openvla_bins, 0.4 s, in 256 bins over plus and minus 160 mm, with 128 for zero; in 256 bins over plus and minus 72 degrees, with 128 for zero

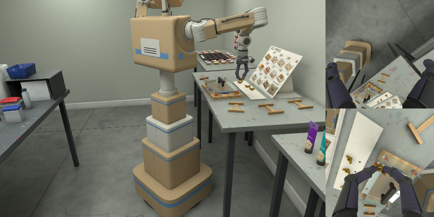R 514 -200 1546, 7 91 40, -87 25 -43, 11, tips 0 -15 145, 0 13 146. L 44 -589 2052, 6 92 40, 64 -34 69, 126, tips 0 101 127, 0 -103 129. Base. Camera 1412, -6 -92 -40

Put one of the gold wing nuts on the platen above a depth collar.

116 153 133 128 121 125 0 128 123 130 128 136 131 128 128 128 128 128 128 255 128 128 128 128 128 128 128 128 128
